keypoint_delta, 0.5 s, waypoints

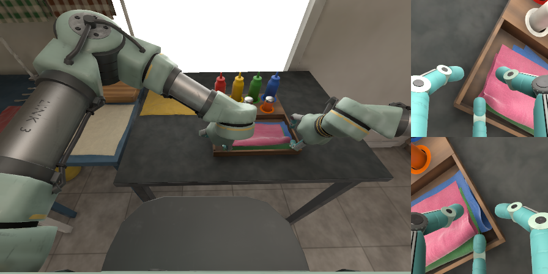R 321 445 384, 7 83 55, 49 45 -75, 48, tips 0 -32 147, 27 16 147, -28 16 146. L 39 442 378, -9 83 54, 47 -44 76, 48, tips 0 32 146, 28 -16 147, -28 -16 146. Base. Head 0 50. Camera 513, 0 77 64, 100 0 0

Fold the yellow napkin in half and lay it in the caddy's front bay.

R501466502500510493502507481t500500500i500500500m500500500 L486460509504515483502502489t500500500i500500500m501500500 B500500500
